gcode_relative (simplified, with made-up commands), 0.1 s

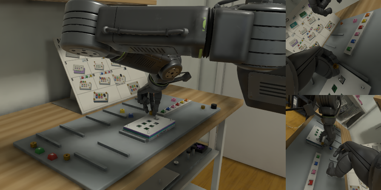R 442 -127 139, 0 0 -100, 34 94 0, 11, tips 15 23 90, 14 56 91, 6 36 62, -8 34 55, -18 33 50. L 430 -3 49, 0 0 -100, -90 43 0, 17, tips 12 -23 104, 24 -51 105, 4 -55 105, -8 -35 55, -18 -34 49. Base. Camera -41 673 361, 58 -76 -30, -79 -61 3

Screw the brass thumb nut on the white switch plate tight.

T2 G91 G1 X0.0 Y0.0 Z0.0 A0.0 B0.0 C0.0 S13.6
T2 M100 (thumb) -0.4 -2.7 -0.5
T2 M100 (index) -1.0 1.8 -0.6
T2 M100 (middle) 0.8 1.6 -0.5
